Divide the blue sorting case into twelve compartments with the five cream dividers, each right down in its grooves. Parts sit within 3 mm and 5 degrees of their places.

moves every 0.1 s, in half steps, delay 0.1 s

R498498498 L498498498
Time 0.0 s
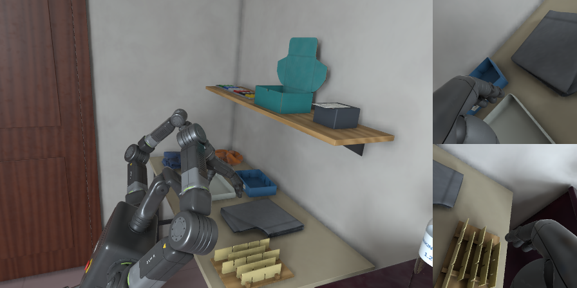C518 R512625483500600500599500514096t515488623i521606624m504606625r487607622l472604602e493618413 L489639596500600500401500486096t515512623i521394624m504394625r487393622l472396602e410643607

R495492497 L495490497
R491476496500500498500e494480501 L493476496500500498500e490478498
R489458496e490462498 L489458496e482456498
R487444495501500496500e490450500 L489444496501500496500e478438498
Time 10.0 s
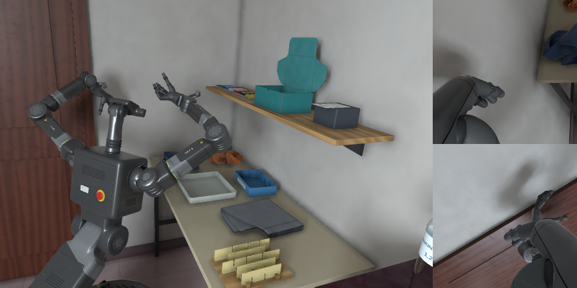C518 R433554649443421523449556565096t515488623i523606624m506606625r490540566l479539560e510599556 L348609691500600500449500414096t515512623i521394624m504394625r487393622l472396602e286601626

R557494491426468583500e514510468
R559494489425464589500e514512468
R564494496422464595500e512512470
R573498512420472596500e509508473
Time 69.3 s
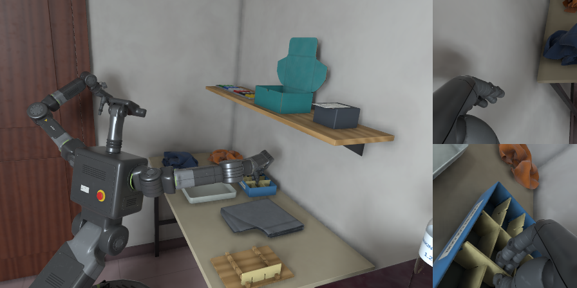C518 R567686642515598515473490596000t515539624i524552625m507553625r490543556l478542550e524633550 L348609691500600500449500414096t515512623i521394624m504394625r487393622l472396602e286601625

Rt500499500i500502500m499502500
R498500500t500498500i500502500m499502500
Rt500498500i500502500m500503500
Rt500496500i500504500m500504500
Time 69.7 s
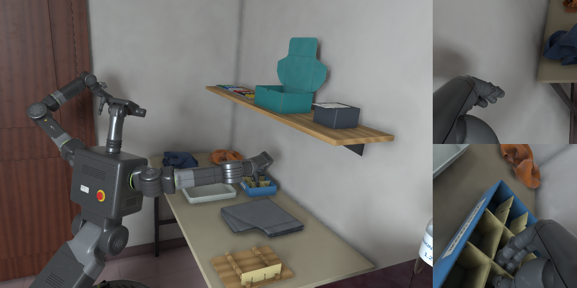C518 R567688642516598515473490596003t514537624i523555625m506556625r490543556l478542550e524634549 L348608691500600500449500414096t515512623i521394624m504394625r487393622l472396602e286601625

Rt500497500i500505500m500504500r500499502l500499501
R498490498r500500504l501498505
R498462498r500499504l500499504
R498436489499504496500r500497504l501498504
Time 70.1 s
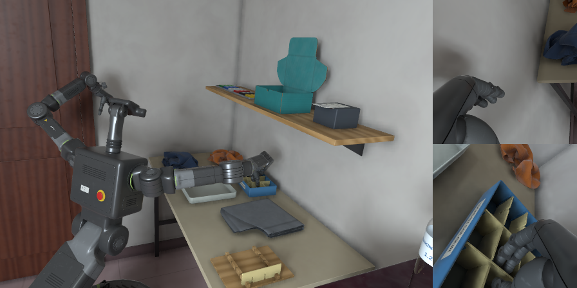C518 R566686642515598515473490596011t514534624i523560625m506560625r490543559l479540554e524634550 L348609691500600500449500414096t515512623i521394624m504394625r487393622l472396602e286601625

R497424465496520487500r500498504l500499504
R494428436492536476500r500499505l501500504
R493438411492544470500
R490454394490548467500l500500502
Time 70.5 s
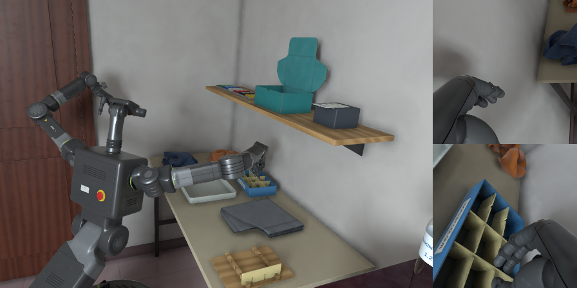C518 R567672632530595507489496599011t515534624i523560625m506560625r490540564l479539558e523624539 L348608691500600500449500414096t515512623i521394624m504394625r487393622l472396602e286601625

R490468384490548469500r500500501
R491474382491542472500e484516397
R491480380492536476500e489556400
R492484376494530480500
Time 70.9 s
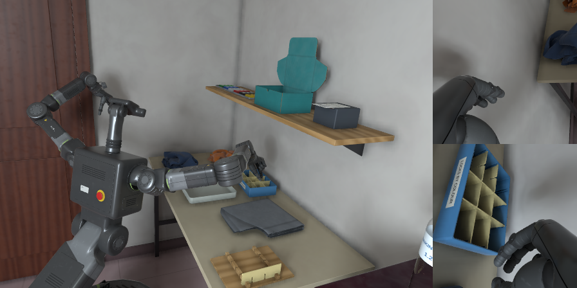C518 R565665607549587490520500598011t515534624i523560625m506560625r490540566l478539560e519620515 L348609691500600500449500414096t515512623i521394624m504394625r487393622l472396602e286601626

R490486374494522487500
R488490373494514491500
R488496373495508495500e472680466
R489500371
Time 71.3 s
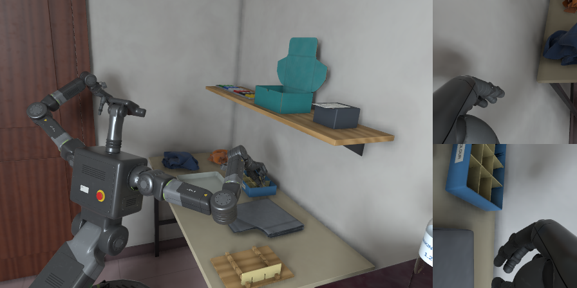C518 R563662581555581481533499594011t515534624i523560625m506560625r490540566l478539560e516647498 L348608690500600500449500414096t515512623i521394624m504394625r487393622l472396602e286601626

R488502365497500504500
R486504363498494508500
R486508363498488512500
R486510365497482514500e452548474
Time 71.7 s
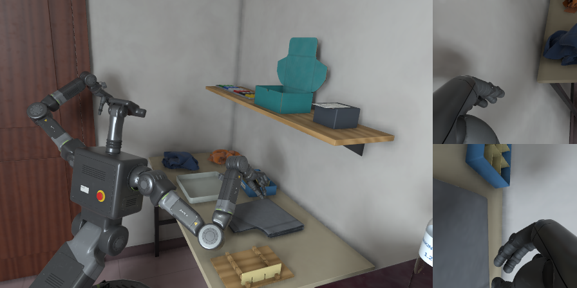C518 R560663554554583483531499595011t515534624i523560625m506560625r490540566l478539560e507678495 L348608690500600500449500414096t515512623i521394624m504394625r487393622l472396602e286601626

R484512364500478512500e447520451
R500498498500500500500
hold
hold
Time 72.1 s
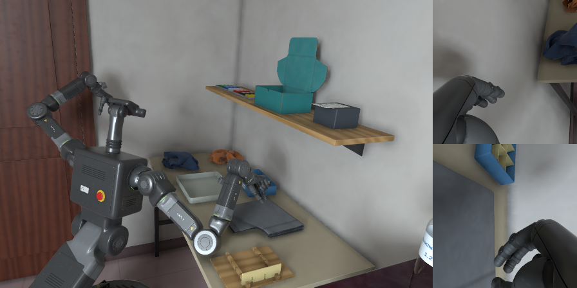C518 R560663548553583485528499596011t514534624i523560625m506560625r490540566l478539560e503683495 L348608690500600500449500414096t515512623i521394624m504394625r487393622l472396602e286601626

hold
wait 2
Re494488480
Re490476466
Re489472463
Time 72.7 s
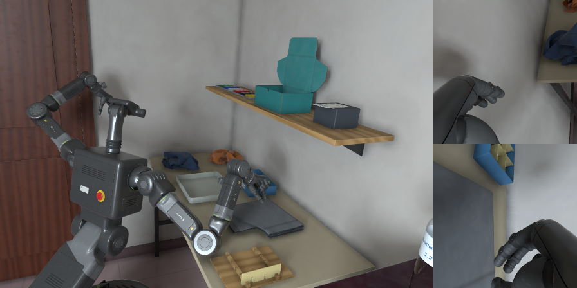C518 R560663548553583485528499596011t514534624i523560625m506560625r490540566l478539560e503682493 L348609690500600500449500414096t515512623i521394624m504394625r487393622l472396602e286601626

Re489470465
Re488470467
Re488468467
Re488468469
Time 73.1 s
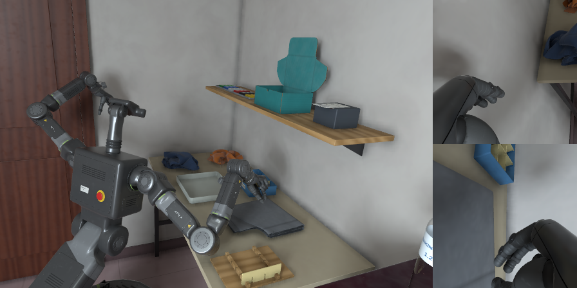C518 R560663547553584485528499596011t514534624i523560625m506560625r490540566l478539560e501676486 L348608690500600500449500414096t515512623i521394624m504394625r487393622l472396602e286601626

Re487468471
Re487470473
Re490468478
hold
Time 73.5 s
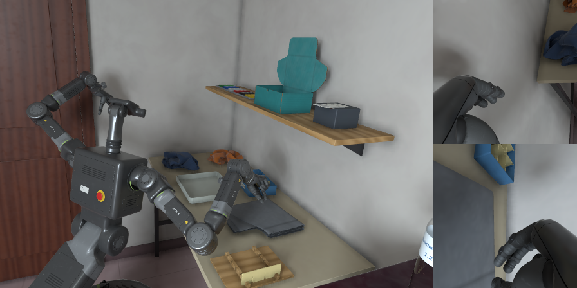C518 R560663547553584485528499596011t514534624i523560625m506560625r490540566l478539560e498669480 L348608690500600500449500414096t515512623i521394624m504394625r487393622l472396602e286601626

hold
R500498500
hold
hold
hold
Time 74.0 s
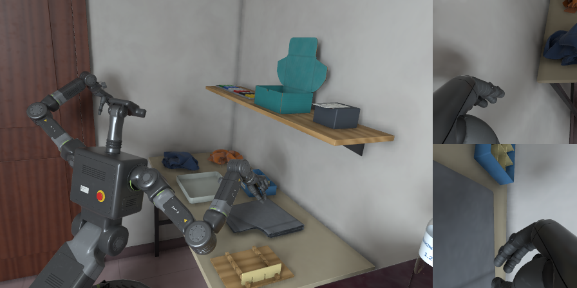C518 R560663547553584485528499596011t514534624i523560625m506560625r490540566l478539560e497667478 L348608690500600500449500414096t515512623i521394624m504394625r487393622l472396602e286601626

R500500502
R501502506498498502500
R500504510497494504500
R499508516497490504500e510498510
R500510522497488505500e513504515
R499512528495486505500e518500520
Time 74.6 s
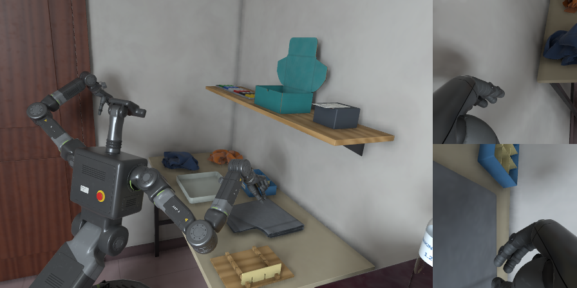C518 R560664549552584486524501597011t514534624i523560625m506560625r490540566l478539560e498666479 L348608690500600500449500414096t515512623i521394624m504394625r487393622l472396602e286601626

R498512532493482507500e520498520
R497514536492480509500e524494523
R496512540492476509500e526490525
R496514542490474508500e527490528
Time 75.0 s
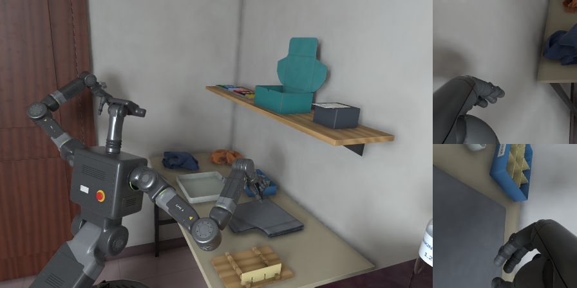C518 R559667556549586488512507599011t514534624i523560625m506560625r490540566l478539560e503666483 L348608690500600500449500414096t515512623i521394624m504394625r487393622l472396602e286601626

R496512542488472508500e529488530
R494512542488470508500e529480530
R494506540488470508500e527474528
R495504536486468507500e527470530
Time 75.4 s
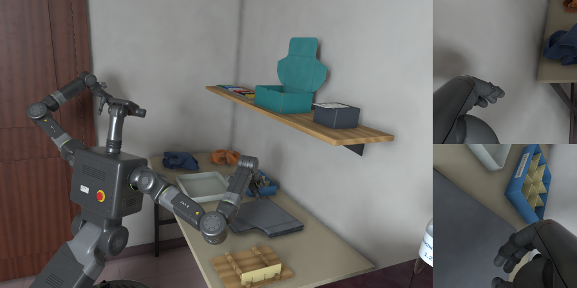C518 R558670565546588491491515598011t514534624i523560625m506560625r490540566l478539560e509663489 L348608690500600500449500414096t515512623i521394624m504394625r487393622l472396602e286601626

R496500530485468505500e525468529
R500496522485470505500e523462527
R501494515483470505500e518458520
R505490505483470505500e515454519
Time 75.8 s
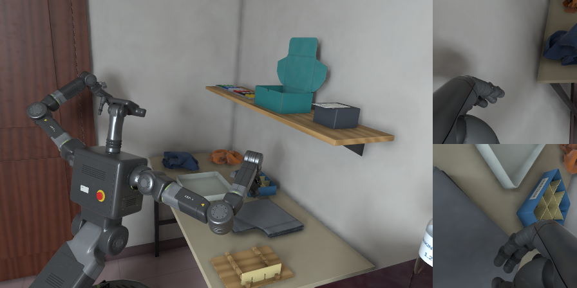C518 R557671571544589491468525591011t514534624i523560625m506560625r490540566l478539560e514656496 L348608690500600500449500414096t515512623i521394624m504394625r487393622l472396602e286601626

R509484496485474505500e509450514
R513478484487476506500
R514476472487478506500
R518472461487482504500e496444497 L498498500e500500500
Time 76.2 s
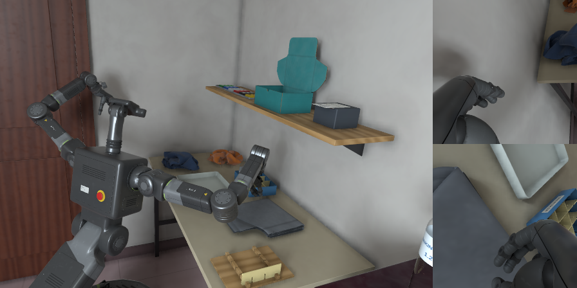C518 R559668570543590489449533579011t514534624i523560625m506560625r490540566l478539560e517645499 L348608690500600500449500414096t515512623i521394624m504394625r487393622l472396602e286601626

R520468449489486504500e491440492
R524460431493490505500e482438480
R522460421495492505500e476444475
R519462414499496506500e473452472
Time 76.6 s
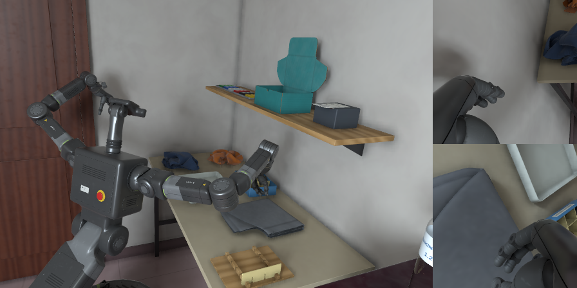C518 R564662560541590487440537571011t514534624i523560625m506560625r490540566l478539560e515633497 L348608691500600500449500414096t515512623i521394624m504394625r487393622l472396602e286601626

R517462405501498506500e469458469
R513466394505502505500e465464462
R508468389507504504500e459470457
R502472384511506504500e458478457
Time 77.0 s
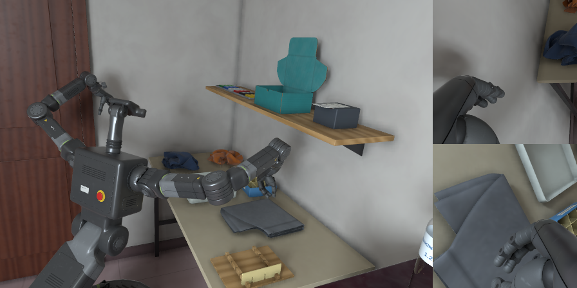C518 R568654540537592489437534570011t514534624i523560625m506560625r490540566l478539560e508624490 L348608690500600500449500414096t515512623i521394624m504394625r487393622l472396602e286601626

R495478383513506505500e457482459
R488484384516508503500e456492457
R484492387518510502500e454500456
R479498388518510500500e454504456
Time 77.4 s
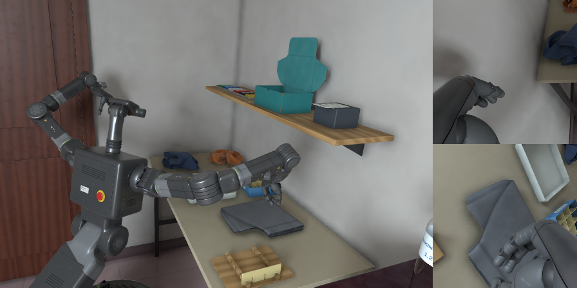C518 R567650515535594498440524576011t514534624i523560625m506560625r490540566l478539560e499620480 L348608690500600500449500414096t515512623i521394624m504394625r487393622l472396602e286601626

R474506393518510500500e457510461
R470510396520510500500e456514463
R468518406520510500500e460518466
R468520414519510498500e461520468
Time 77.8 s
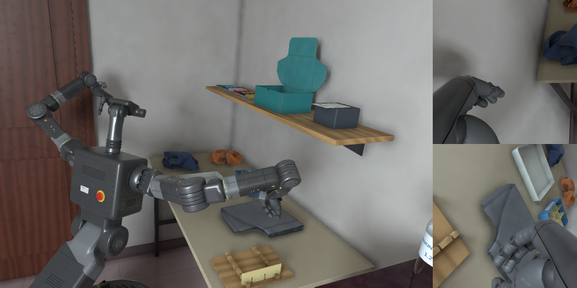C518 R562651492535593510446512583011t514534624i523560625m506560625r490540566l478539560e489623472 L348608690500600500449500414096t515512623i521394624m504394625r487393622l472396602e286601626

R468524426519508498500e464520475
R468526435517508497500e468520477
R470526443515508497500e471522480
R472524454513508498500e477520483
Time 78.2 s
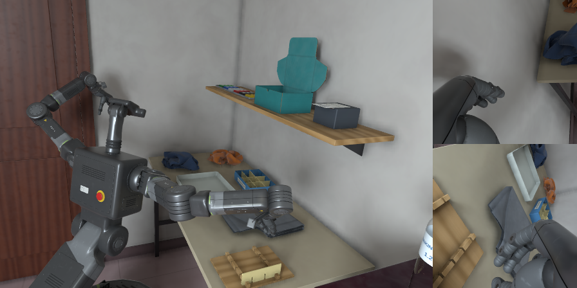C518 R555656475538590521452500588011t514534624i523560625m506560625r490540566l478539560e481627465 L348608690500600500449500414096t515512623i521394624m504394625r487393622l472396602e286601626

R477522463511506498500e480518486
R480518469509506498500e484514487
R484514478506504499500e487512491
R489510486504502499500e493508495
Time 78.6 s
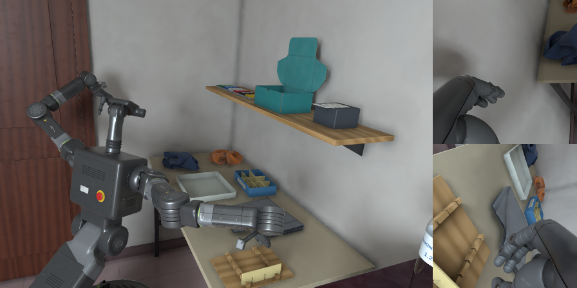C518 R550661466541587527456493589011t514534624i523560625m506560625r490540566l478539560e476631462 L348608690500600500449500414096t515512623i521394624m504394625r487393622l472396602e286601626

R495504493
R498500500
hold
hold
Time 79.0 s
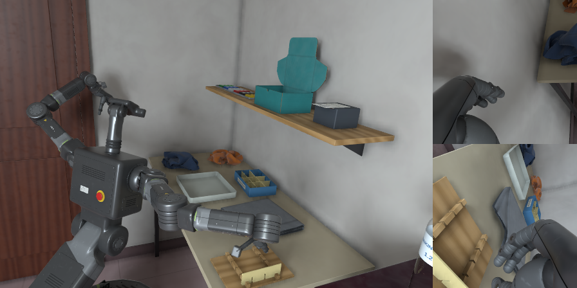C518 R548663464542586529457491590011t514534624i523560625m506560625r490540566l478539560e475632462 L348608690500600500449500414096t515512623i521394624m504394625r487393622l472396602e286601626

hold
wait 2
R501498506
hold
hold
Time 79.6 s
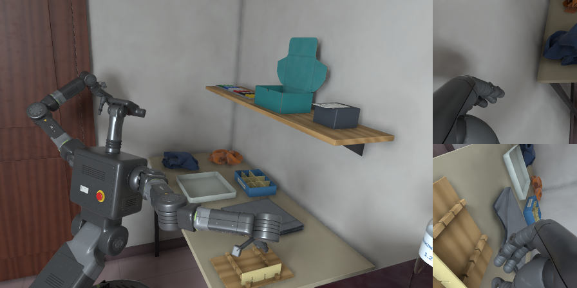C518 R548663464542586529457491590011t514534624i523560625m506560625r490540566l478539560e475632461 L348608690500600500449500414096t515512623i521394624m504394625r487393622l472396602e286601626

hold
R500528502502502500500
R500558502
R500570502
R500562502
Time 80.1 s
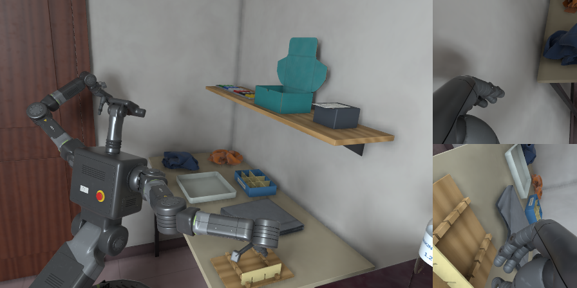C518 R548669464542586529457490590011t514534624i523560625m506560625r490540566l478539560e474636461 L348608690500600500449500414096t515512623i521394624m504394625r487393622l472396602e286601626

R500534502
R500508502
hold
hold
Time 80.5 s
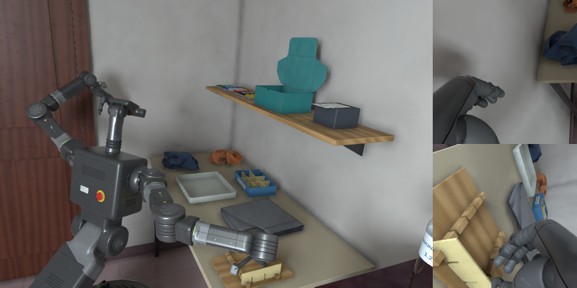C518 R549678464542586529457490590011t514534624i523560625m506560625r490540566l478539560e474641460 L348608690500600500449500414096t515512623i521394624m504394625r487393622l472396602e286601626

R500512502e500498500
R500528502500498502500
R500538502
R500538502t501501500i500499500m500498500
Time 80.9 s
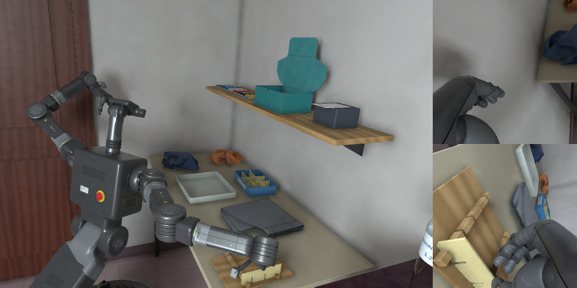C518 R548682464541586529457490590011t514534624i523560625m506560625r490540566l478539560e474641460 L348608690500600500449500414096t515512623i521394624m504394625r487393622l472396602e286601626

R500526502498500500500t501504500i500496500m500496500
R500510502
Ri500496500m500496500
Rt500503500i500496500m500496500
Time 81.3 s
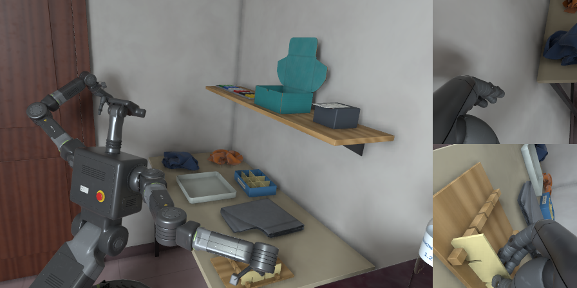C518 R548687464541586529457491590004t515537624i523557625m506556625r490540566l478539560e474644460 L348608690500600500449500414096t515512623i521394624m504394625r487393622l472396602e286601626

Ri500496500m500496500
Rt500501500i500496500m500496500
R500496502t500502499i500500499m500499499
R500486502t500507498i499499499m500498499r500500498l501501498
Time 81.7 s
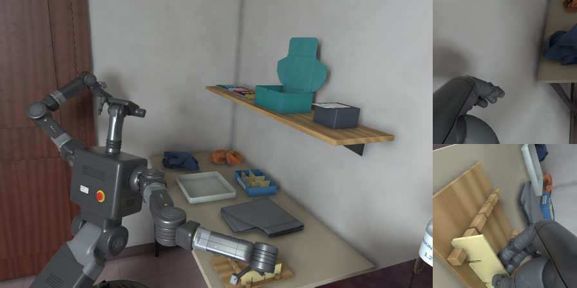C518 R548687464541586529457491590001t515537624i524553626m506553626r490540566l478539560e474644460 L348608690500600500449500414096t515512623i521394624m504394625r487393622l472396602e286601626

R500474502t501509497i499498499m500498498r500500497
R500454502r500500497l501500497
R500440502i499496499m500496498r500500497l501500497
R499436504r500500497
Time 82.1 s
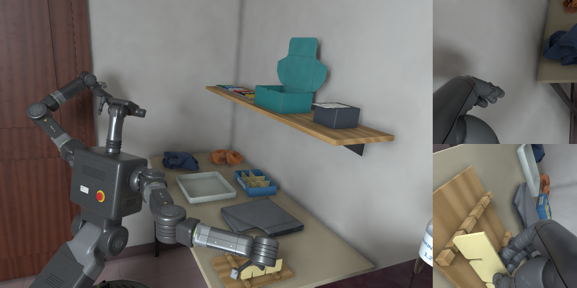C518 R548680464541586529457491590000t516539624i523554625m506553625r490540563l479539557e474642460 L348608690500600500449500414096t515512623i521394624m504394625r487393622l472396602e286601626

R501444504r500500497l500500498e503470505
R502466502r500500497l500500498e501480504
Re500492502
Rt500507498r500501497l500501498
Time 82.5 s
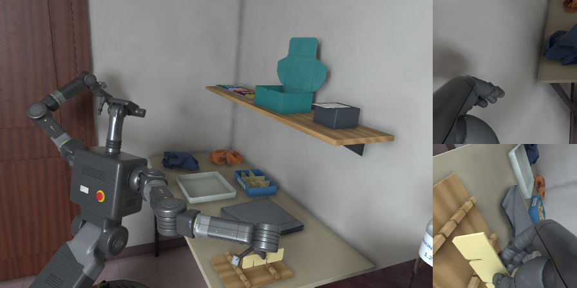C518 R548671464541586529457491590000t516539624i523553625m506553625r490540559l479540554e475636461 L348608690500600500449500414096t515512623i521394624m504394625r487393622l472396602e286601626

hold
hold
Rr499501499l500501499
R500496520
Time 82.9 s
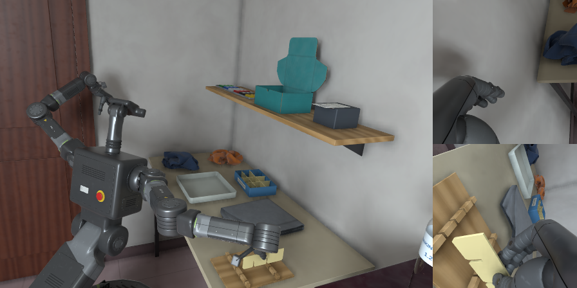C518 R548671464541586529457491590000t515539624i523553625m506553625r490541557l479541552e475636461 L348608690500600500449500414096t515512623i521394624m504394625r487393622l472396602e286601626

R502496551
R504492584r500502499l500501499
R505484609500502498500e476512489
R506478625e485530493
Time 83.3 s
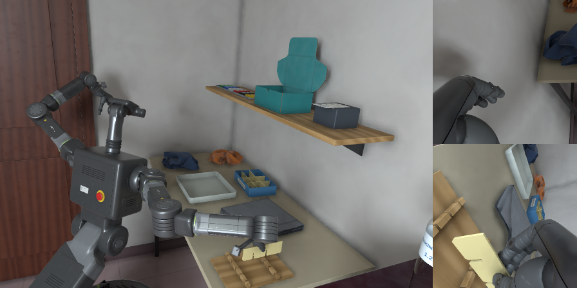C518 R549670477541587528457491590000t515539624i523553625m506553625r490543556l478542551e471637459 L348608690500600500449500414096t515512623i521394624m504394625r487393622l472396602e286601626

R505474631e498530498
R507474632
R507476632500502498500
R507480632
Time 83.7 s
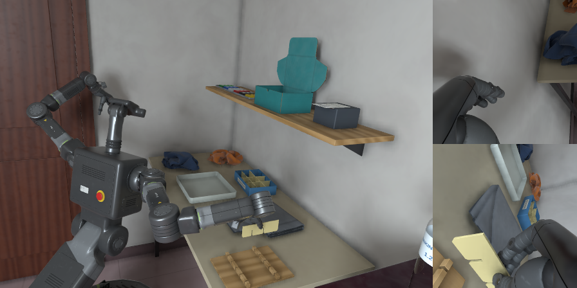C518 R551665504542586528458492590000t515539624i523553625m506553625r490543556l478542551e470641459 L348608690500600500449500414096t515512623i521394624m504394625r487393622l472396602e286601626

R506480634
R507482632502502500500
R507484632502502498500e552480527
R507488630e555478531
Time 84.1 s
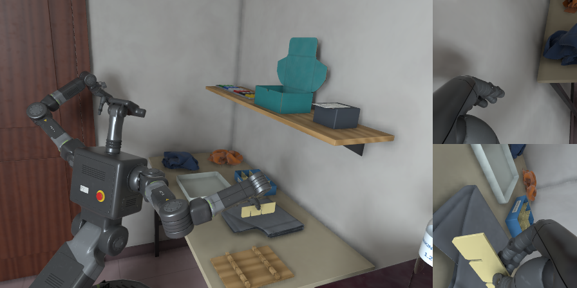C518 R552662532543586527459491591000t515539624i523553625m506553625r490543556l478542551e478638462 L348608690500600500449500414096t515512623i521394624m504394625r487393622l472396602e286601626

R507490630500502498500
R509492632
R509494632500502498500
R507496630
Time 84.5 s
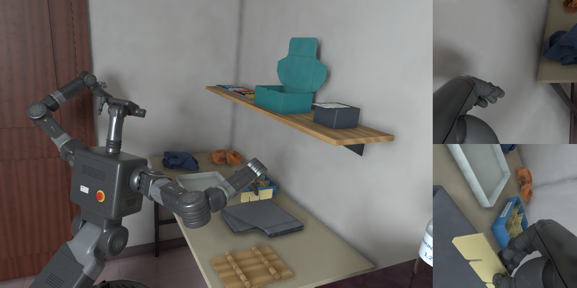C518 R553660559544586527460492591000t515539624i523553625m506553625r490543556l478542551e491634470 L348608690500600500449500414096t515512623i521394624m504394625r487393622l472396602e286601626

R507498632500502498500
R507500630
R507502630502502498500
R507506630
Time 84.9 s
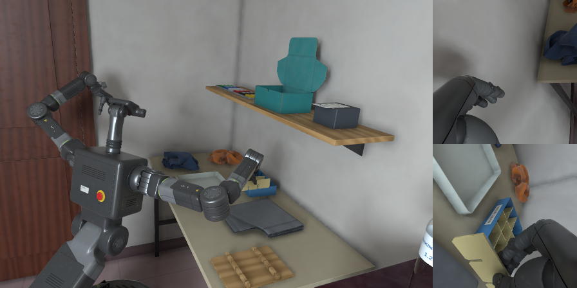C518 R555660587545585526461492592000t515539624i523553625m506553625r490543556l478542551e508637486 L348608690500600500449500414096t515512623i521394624m504394625r487393622l472396602e286601626

R509508630500502498500
R507510630
R507512628500502498500
R507512628501504496500
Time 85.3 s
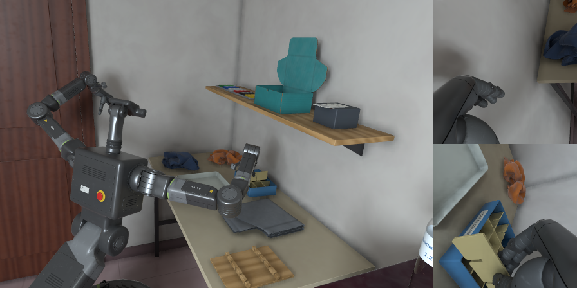C518 R556662615545585526461492592000t515539624i523553625m506553625r490543556l478542551e522648511 L348608691500600500449500414096t515512623i521394624m504394625r487393622l472396602e286601626

R505514629
R505516627
R508518626e496504626
R506518625e486496624
